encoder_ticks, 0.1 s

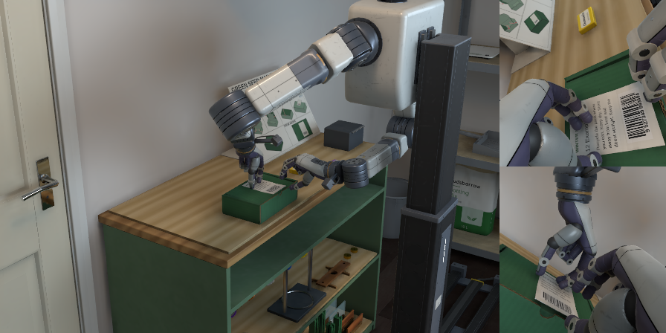R joints -3 -3 -87 85 -84 -88 93, 274 142 108, 69 0 -72, 72 -2 69, 26, tips 15 26 125, 24 67 126, 6 67 126, -10 40 66, -21 39 60. L joints 48 60 -89 113 64 -33 -17, 383 167 87, 0 4 -100, -33 94 4, 34, tips 15 -22 124, 24 -71 125, 6 -71 125, -10 -40 66, -21 -39 59. Torso joints 889. Base. Camera -677 1732 903, 52 -76 -38, -82 -57 0
2012,2017,1056,3014,1094,1050,3104,26,15,26,125,24,67,126,6,67,126,-10,40,66,-21,39,60,2590,2726,1032,3335,2771,1677,1860,34,15,-22,124,24,-71,125,6,-71,125,-10,-40,66,-21,-39,59,889,0,0,2048

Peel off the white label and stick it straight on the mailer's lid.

2015,2018,1060,3016,1098,1054,3102,27,15,26,124,23,67,126,6,68,126,-10,40,66,-21,39,60,2588,2713,1026,3317,2772,1668,1860,45,15,-22,124,26,-83,127,7,-81,128,-10,-40,65,-21,-39,59,888,0,0,2048
